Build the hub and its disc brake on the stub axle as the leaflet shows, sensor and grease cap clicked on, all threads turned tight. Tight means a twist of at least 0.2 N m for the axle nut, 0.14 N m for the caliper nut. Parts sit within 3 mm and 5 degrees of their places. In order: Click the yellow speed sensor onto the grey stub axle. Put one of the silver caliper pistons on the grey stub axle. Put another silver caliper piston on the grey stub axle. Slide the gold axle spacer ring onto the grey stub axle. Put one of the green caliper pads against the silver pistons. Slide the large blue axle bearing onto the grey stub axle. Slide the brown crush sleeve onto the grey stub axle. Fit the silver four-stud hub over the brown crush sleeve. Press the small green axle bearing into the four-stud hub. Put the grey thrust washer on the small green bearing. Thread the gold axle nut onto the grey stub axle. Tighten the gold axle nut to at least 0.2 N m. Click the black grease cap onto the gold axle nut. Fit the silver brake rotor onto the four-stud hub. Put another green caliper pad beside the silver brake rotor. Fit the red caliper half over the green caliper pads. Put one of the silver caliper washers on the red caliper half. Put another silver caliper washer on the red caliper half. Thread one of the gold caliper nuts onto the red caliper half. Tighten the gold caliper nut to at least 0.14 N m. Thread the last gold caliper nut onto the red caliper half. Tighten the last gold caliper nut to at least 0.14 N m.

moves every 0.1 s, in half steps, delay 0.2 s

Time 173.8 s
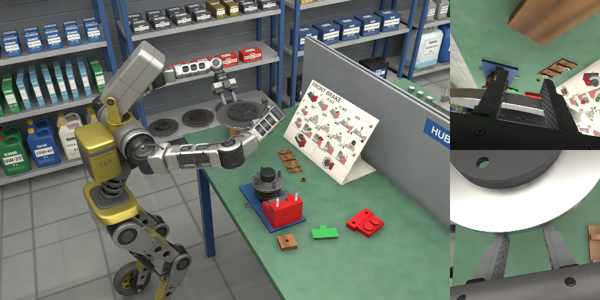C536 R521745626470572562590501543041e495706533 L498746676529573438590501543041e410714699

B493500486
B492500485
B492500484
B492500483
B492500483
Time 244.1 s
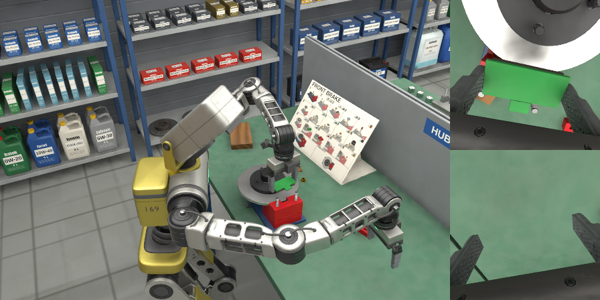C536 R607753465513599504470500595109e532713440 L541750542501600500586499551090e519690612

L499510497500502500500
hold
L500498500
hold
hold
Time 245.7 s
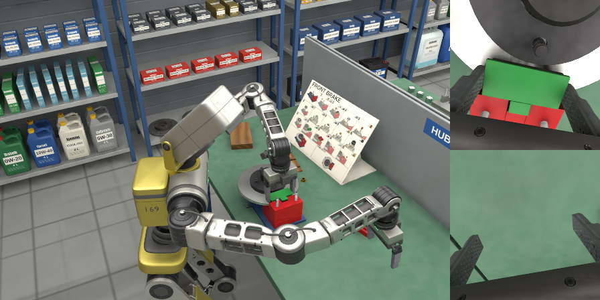C536 R606753465513599504470500595109e532713440 L539764543502600499592499538090e520696613

L499508502
L496508503
L496508500
hold
L496508498
L497508496
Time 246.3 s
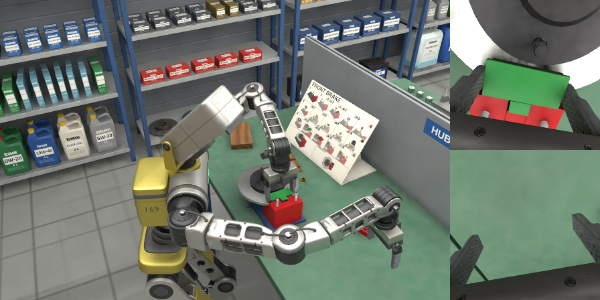C536 R607753465513599504470500595109e532713440 L539764544502600498592499538090e520696613

L499508497
L503506499
hold
L504504502
L503504504
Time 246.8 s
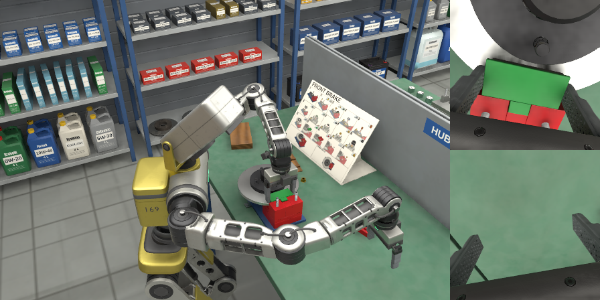C536 R606753465513599504470500595109e532713440 L539765543500600500592500538090e521696612

L501504503
L499504502
hold
hold
L499506502500500500511
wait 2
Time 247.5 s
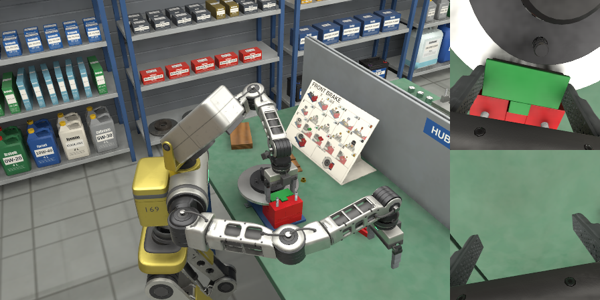C536 R607753465513599504470500595109e532713440 L539765543500600499592500538090e521696612

hold
L500484500
L504456502500498500500
L528444512500482500500
L565456530500460500500
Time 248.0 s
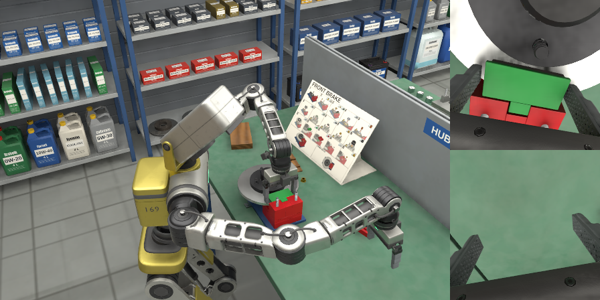C536 R607753465513599504470500595109e532713440 L539764544500600499592500538101e521696613

L593480546500444500460e495496506
L608504553500436500460e503504499
L609524554500434500460e512514490
L608540553502434501478
L600552550502438501500
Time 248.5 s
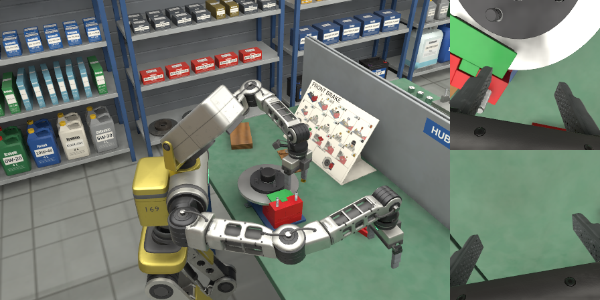C536 R607753465513599504470500595109e532713440 L554756551500600499576500565077e519694614

L593560546501442498500
L579556539501452498500
L557544528501466498500
L533528514501480498500
L513514504
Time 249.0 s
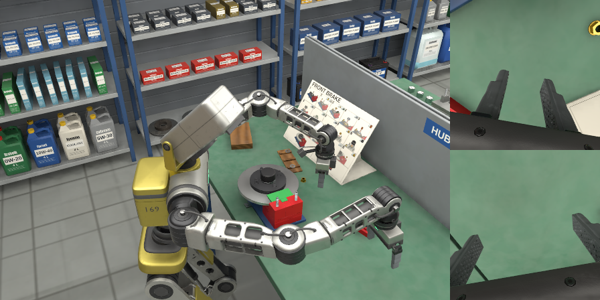C536 R607753465513599504470500595109e532713440 L583769565499600500524501597040e525703608

hold
L500500500
hold
B500500504
B500500516
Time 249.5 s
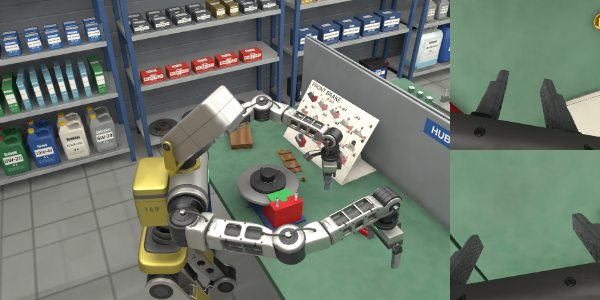C536 R607753465513599504470500595109e532713440 L587772567500600500515500599040e527705605

B500500533
R500500504 B500500548
L498500504 B500500559
R501500503 L498500504500498500500 B500500566
B500500567
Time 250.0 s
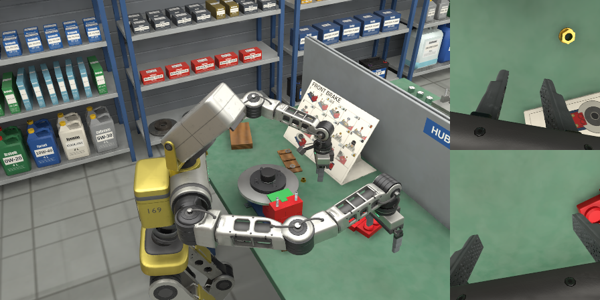C536 R612753483512599506459500591109e539713448 L581772582500600500505500600040e519705612

B500500563
B500500554
L501500498 B500500542
B500500526
R499500497 L502500496
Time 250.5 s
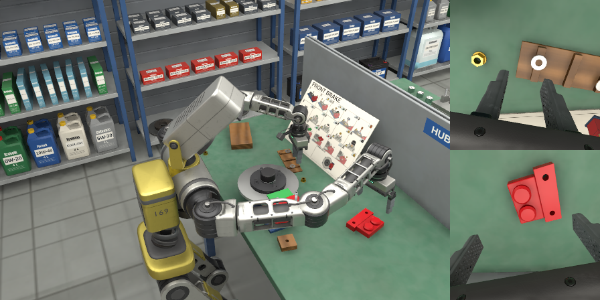C536 R616753519511599508441500581109e553713472 L564772610500600500482500598040e495705626

R500500496 L503500495500502500500
hold
hold
hold
R502532501 L500500500
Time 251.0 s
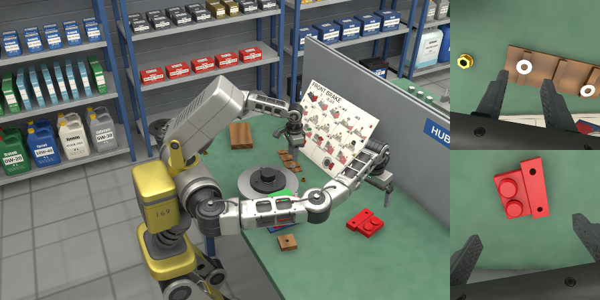C536 R616753526511599509437500578109e555713476 L560772614500600500479500598040e490705628

R504562500
R506572501
R506560501
R502536501
hold
